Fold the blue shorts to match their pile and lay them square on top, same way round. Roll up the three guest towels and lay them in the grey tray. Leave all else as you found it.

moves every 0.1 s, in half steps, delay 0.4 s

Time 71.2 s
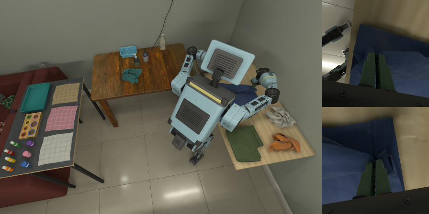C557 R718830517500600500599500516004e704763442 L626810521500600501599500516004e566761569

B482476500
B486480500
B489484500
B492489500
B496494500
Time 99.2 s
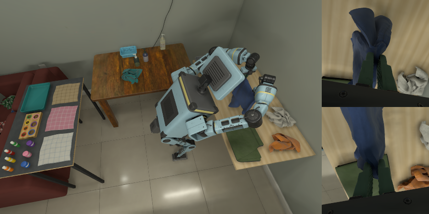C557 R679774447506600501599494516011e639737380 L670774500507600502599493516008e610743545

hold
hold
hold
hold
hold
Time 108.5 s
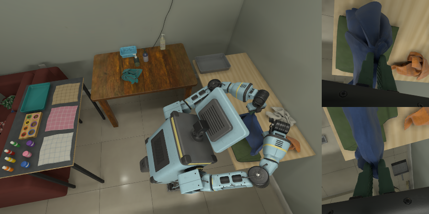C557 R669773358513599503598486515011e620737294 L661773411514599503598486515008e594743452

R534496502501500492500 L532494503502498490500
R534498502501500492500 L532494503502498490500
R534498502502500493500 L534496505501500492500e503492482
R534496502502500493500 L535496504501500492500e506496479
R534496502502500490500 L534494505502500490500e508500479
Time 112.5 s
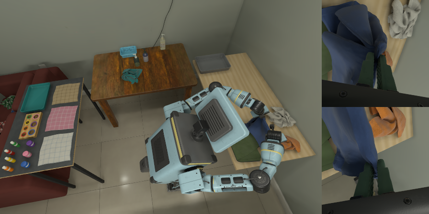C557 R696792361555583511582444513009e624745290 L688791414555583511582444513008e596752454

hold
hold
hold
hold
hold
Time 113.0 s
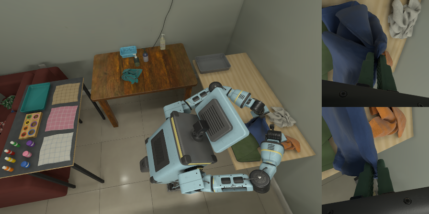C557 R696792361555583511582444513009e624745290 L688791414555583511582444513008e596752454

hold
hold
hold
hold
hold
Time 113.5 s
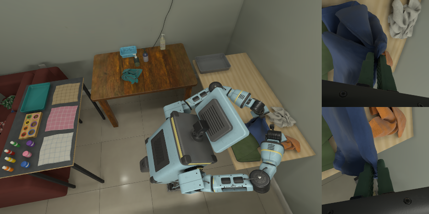C557 R696792361555583511582444513009e624745290 L688791414555583511582444513008e596752454

hold
R499482499 L500480500
R499462499 L499462499499500501500
R499454499499500501500 L499454499500500503500
R499456499 L499456499
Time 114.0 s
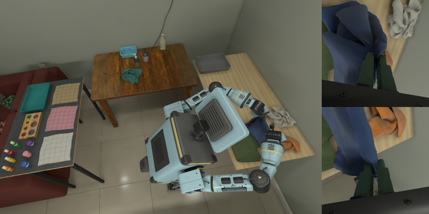C557 R696792361555583511582444513009e624745290 L688791414555583511582444513008e596752454

R500456500500500503500 L500454497e497472484
R500456500 L500454497499500501500
R499456499 L499454499
R499456499500500500500 L499456499500500503500
R500458500500500503500 L500456500
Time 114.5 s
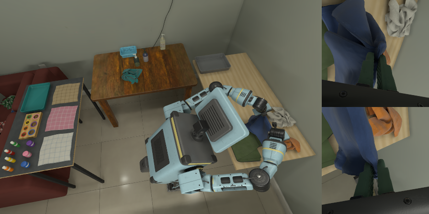C557 R696783360554584510583445513009e622742291 L688782414554584511583445513008e596749452

R500458497 L499456496
R495464483500500503500 L497464481500500500500
R494470466500500503500 L495470467500500503500
R496476456500500503500 L494472457500500503500
R494476457500500503500 L494474454500500503500
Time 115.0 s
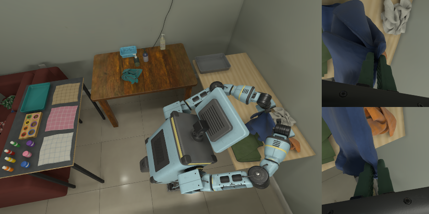C557 R696771360552585510584447513009e621738294 L688770413552585510584447513008e596743447

R493476458498500504500 L495476459498500504500
R493476458498500504500 L494474460
R493476458498500504500 L493474458500500503500
R493474458 L493474458500500503500
R494474457500500503500 L494474457500500503500
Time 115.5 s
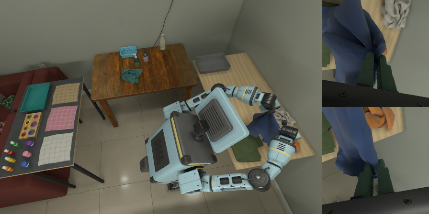C557 R695763352550586510585449513009e619735289 L687762404550586510585449513008e597739437

R494478460498500504500 L495476461500500503500
R496486477 L496484477
R499494493 L498494494
R500500500500502500500
hold
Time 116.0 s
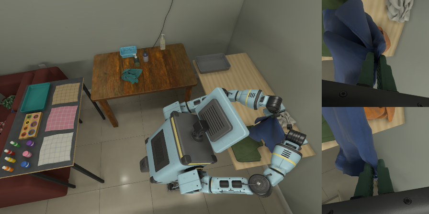C557 R693755339547588509587452514009e616733281 L685755392546588509587453513008e598736421

R500500500
hold
L500498500
hold
hold
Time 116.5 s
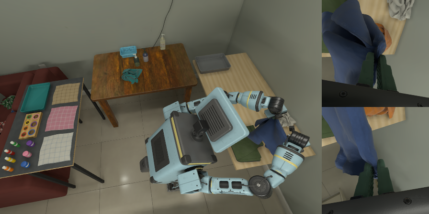C557 R693754337546588509587453513009e616733281 L685753390546588509587453513008e598736420

hold
B501502500
B502505500
B504509500
B507513500
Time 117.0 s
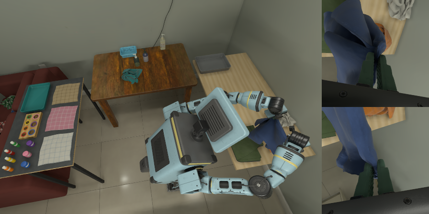C557 R693754337546588509587453513009e616733281 L685753390546588509587453513008e598736420

B509518500
B510521500
B511524500
B513527500
B514530499
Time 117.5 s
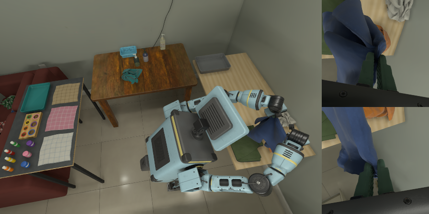C557 R694754341546588509587453513009e617733285 L686753394546588509587453513008e599736423

B515532499
B516534500
B517536500
B518537500
B518538500
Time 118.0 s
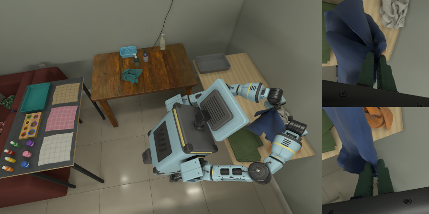C557 R698754356546588509587453513009e621733299 L690753408546588509587453513008e603736438

B518537500
B517536499
B517536499
B517535500
B516534500
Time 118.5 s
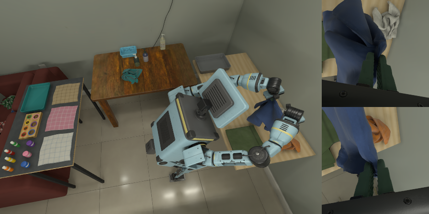C557 R704754377546588509587453513009e627733321 L696753430546588509587453513008e609736460

B515531500
B514528500
B512525500
B510522499
B509519499
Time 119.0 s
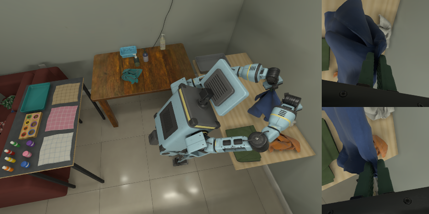C557 R711754400546588508587453513009e634733345 L703754453546588509587453513008e616736484

B507515500
B505511500
B503507500
hold
hold
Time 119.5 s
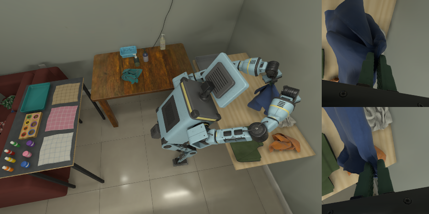C557 R714754412546588508587453513009e637733356 L706753465546588509587453513008e619736495

hold
hold
hold
hold
hold
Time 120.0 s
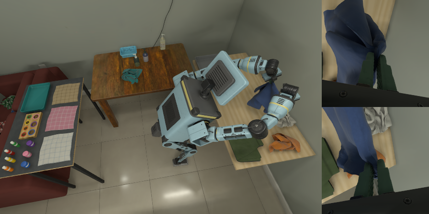C557 R715754416546588508587453513009e638733359 L707753468546588509587453513008e620736498

hold
hold
hold
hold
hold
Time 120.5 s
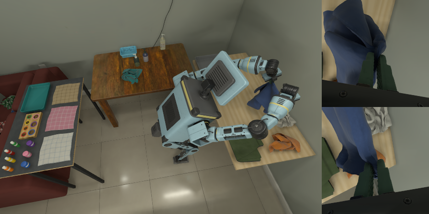C557 R715754415546588508587453513009e638733359 L707753468546588509587453513008e620736498

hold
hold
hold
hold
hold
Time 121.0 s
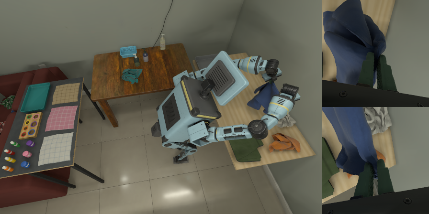C557 R715754415546588508587453513009e638733359 L707753468546588509587453513008e620736498

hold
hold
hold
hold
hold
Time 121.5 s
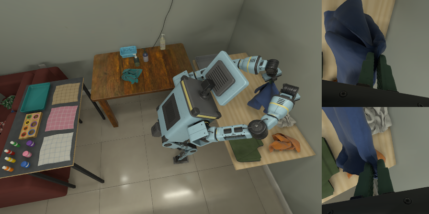C557 R715754415546588508587453513009e638733359 L707753468546588509587453513008e620736498

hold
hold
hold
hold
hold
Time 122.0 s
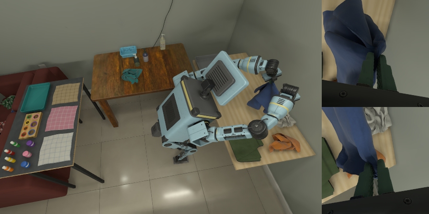C557 R715754415546588508587453513009e638733359 L707753468546588509587453513008e620736498

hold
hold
R499518501 L496516501
R494534502 L494534502
R494542502 L496542504
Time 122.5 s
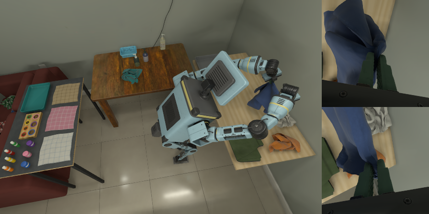C557 R715754415546588508587453513009e638733359 L707753468546588509587453513008e620736498

R496540504 L493542504
R494542502 L493540504
R493538507 L493538507
R492530518 L492530518
R491522532 L490522531
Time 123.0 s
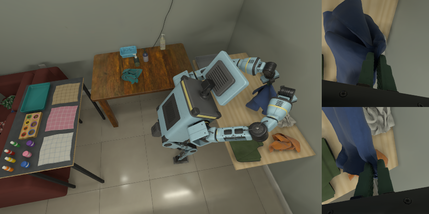C557 R714761416546588508587453513009e639735356 L706761469546588509587453513008e621738504

R489518539501498501500 L488518537e493502543
R489518536 L488518537499500501500e492504542
R488518535 L489516536e492506539
R489518536499500501500 L491518535e491508538
R489518536 L489516536
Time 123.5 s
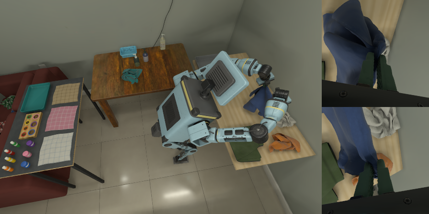C557 R712770421546588509587453513009e640738355 L704770474546588509587453513008e621742515

R489518536 L488518537
R489518536 L489516536
R489518536 L489516536500500503500
R489518536 L489518536
R489518536500500503500 L488520535
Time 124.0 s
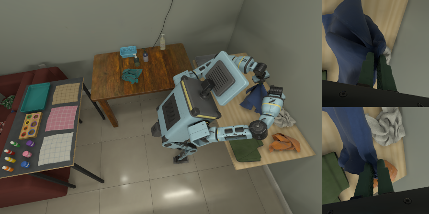C557 R709775431545589509588454513009e642739361 L701775484546589509588454513008e618744526

R485520532 L484520530
R481524527e500498516 L481522527
R479524524 L480522526500500503500
R477522525500500503500 L477522525
R478524527 L477524525e481504530
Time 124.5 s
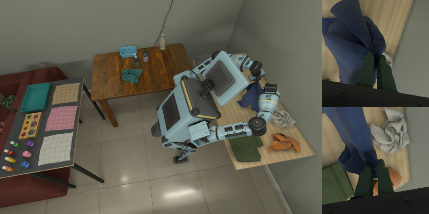C557 R706781441544589509588455514009e643740368 L697780494545589508588455513008e615748536

R478526527 L478526527499500501500
R480524526 L480524526500500503500
R481524524500500503500 L479524524
R480524526 L479522524
R479526524 L479524524499500501500
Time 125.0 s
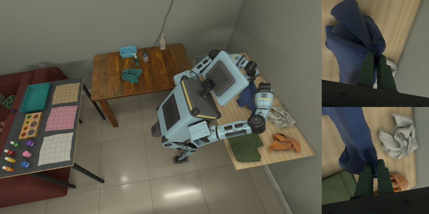C557 R700787448543590508589456514009e644741373 L692787501544590508589456513008e611751545

R475528514500500503500 L475526517498500504500
R471528504 L471530504
R469528498 L470530497500500503500
R469530498500500503500 L470528497
R470530497 L469530498500500503500
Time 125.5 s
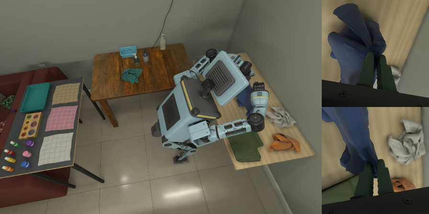C557 R694794455542591508590458514009e644743377 L686794508542591508590458514008e605754553

R470530497500500503500 L469530498
R469530498 L470530497500500503500
R470530500500500503500 L470528497e488508513
R470530500 L469530498500500503500e488502511
R470528500499500501500 L470530500498500504500
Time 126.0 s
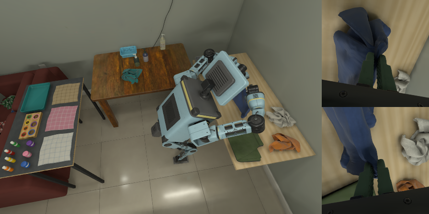C557 R685804454539592508591460514009e645745374 L676803507539592508591460513008e601759558

R469530498498500504500 L469530498
R469528498 L469528498
R469530495500500503500 L470530497500500503500
R469532495e501504501 L469530495
R471532494500500503500e501504501 L469530495500500503500
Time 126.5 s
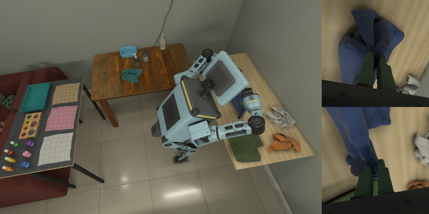C557 R677811454538592507591462514009e646746374 L669810507537593507592462514008e599760561

R469530495e501504501 L468532494
R468530494500500503500 L468532494500500503500
R468530494 L468530494500500503500
R468532494499500501500 L468530494498500504500
R469530495500500503500 L469530495
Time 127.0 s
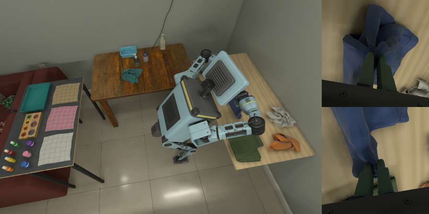C557 R669819453535593507592464514009e647748374 L660819505536593507592464514008e596764564

R469530495500500503500 L469530495
R468532494500500503500 L468532494500500503500
R468532494500500503500 L468532494
R469530495 L468532494500500503500
R469530495499500501500 L468530494e496508504
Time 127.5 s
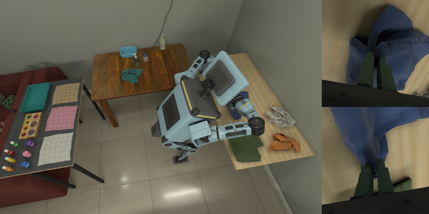C557 R660828451534594507593466514009e647750374 L651827504533594506593466514007e594768566

R466532495498500504500 L469530492500500503500e499510501
R468532494 L468530494e497512503
R471528494 L471528494499500501500
R482518497 L480518496
R494504500
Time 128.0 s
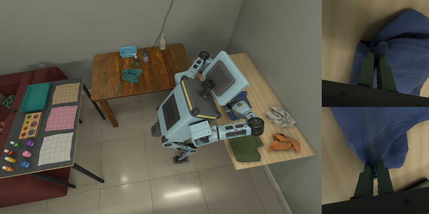C557 R651837449532595506594468514009e649754375 L643836502532595506594468514007e592772567

L500500500500500503500
L500500500
hold
hold
hold
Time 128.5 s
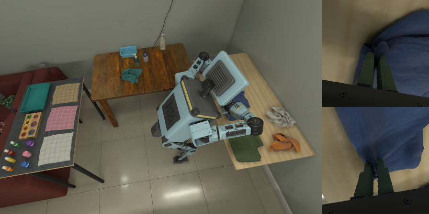C557 R646841448531595506594469514009e649757377 L638841501530595506594469515007e592774568

R500500500500500500504 L500500500500500500506
hold
hold
L500500500500500500497
hold
hold
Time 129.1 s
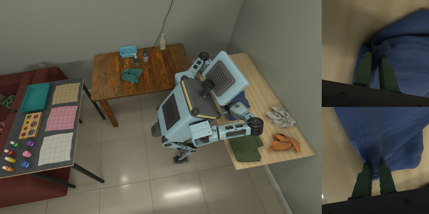C557 R646841448531595506594469514013e649757377 L638841501530595506594470515014e592774568

R500500500500500500513 L500500500500500500515
hold
hold
hold
R500500500500500500513 L500500500500500500512
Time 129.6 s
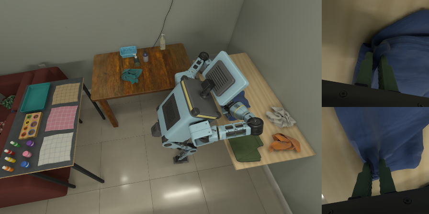C557 R646841448531595506594469514014e649757377 L638841501530595506594470515011e592774568

hold
hold
hold
R500490500 L500490500
R500472500e495476494 L500472500
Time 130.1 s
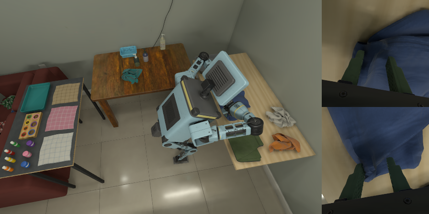C557 R646841448531595506594469514039e649757377 L638841501530595506594470515038e592774568

R500458500500500500503 L500458500500500500504
R500454500 L500454500
R500454500500500500504 L500454500500500500503
R500454500 L500454500
R502460485498500504500 L513464494500500503500
R510468457498500510500 L536482487499500508500
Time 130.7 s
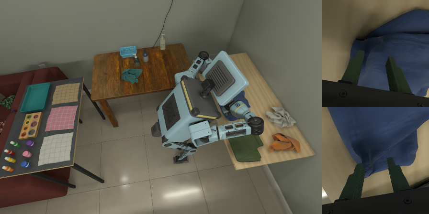C557 R646836448531595506594469514041e648753376 L638835501530595506594470515041e591772568

R517470437498500513500 L554494479498500513500e544488469
R517472432498500513500 L558498475498500513500
R514472431496500514500 L558498478498500513500
R513474433496500514500 L557498479498500513500
R516472433498500513500e476496428 L558496478496500511500
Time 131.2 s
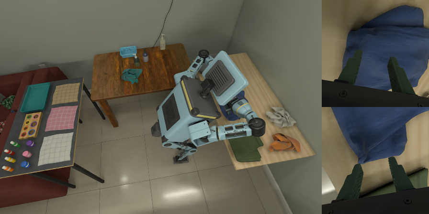C557 R647824444527596505595472515045e647748368 L641825500527596505595472515044e593767566

R516472433498500513500 L557496477498500513500e542496457
R516470433496500514500 L555496478498500513500e543492452
R517470434496500514500 L558494478498500513500
R517472434496500514500 L557498479498500513500
R516472433496500514500 L558496478496500511500
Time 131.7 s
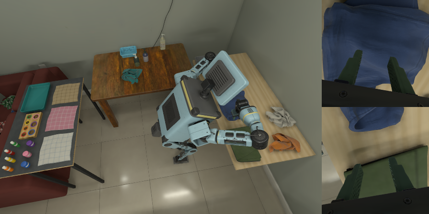C557 R652816423514599503598486515045e641747344 L659825493513599502598486515044e608766553

R512478444498500510500 L554500476498500507500
R508490461 L544512474500500503500
R504498475 L538520474
R504500478 L538520474
R504502478 L537520473
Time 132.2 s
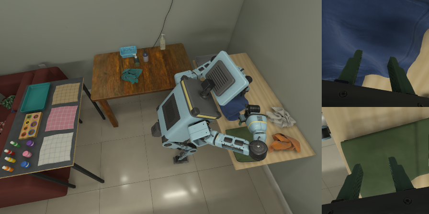C557 R656808407502600500599498516045e635748332 L673823487502600500599498515044e617766541

R504502478 L536520471
R503500479e488498487 L537518473
R503500479 L537520473
R504500478 L537520473
R504500478 L537520473
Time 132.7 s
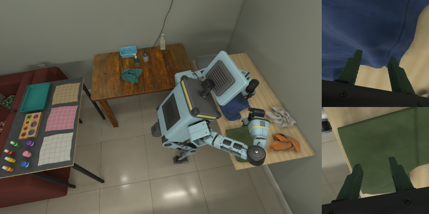C557 R657807399500600500599500515045e632750325 L685828480500600500599500515044e624770528

R504500483 L530516479
R502500493
hold
L500498500500500500500
hold
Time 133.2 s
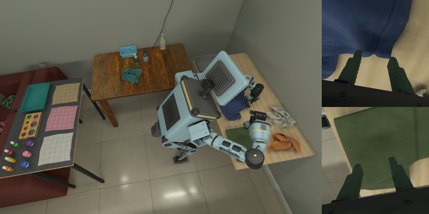C557 R659807392500600500599500515045e628751321 L695834472500600500599500515044e629774513

hold
L500500500
L499504501
L499516501
L499532501e500508500
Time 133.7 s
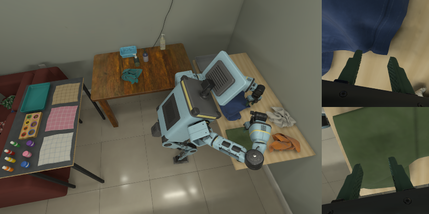C557 R659807392500600500599500516045e628752320 L697834471500600500599500515044e630775509

L499540501
L500538500
L499538501
L499534501
L499522501
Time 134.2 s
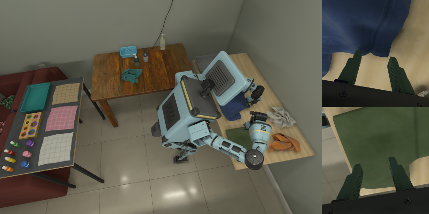C557 R659807392500600500599500515045e628752320 L696838471500600500599500515044e630776510

hold
hold
hold
L500504500
L500508500
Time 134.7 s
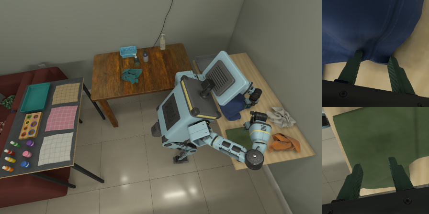C557 R659807392500600500599500516045e628752320 L696847471500600500599500515044e630781509

L500508500
L500508500
L500508500
L500508500
L500508500
hold
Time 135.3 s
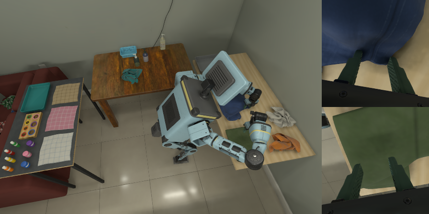C557 R659807392500600500599500516045e628752320 L696848471500600500599500515044e630782509

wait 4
L501508501
L501508501500500500494
hold
hold
hold
L500508500500500500494
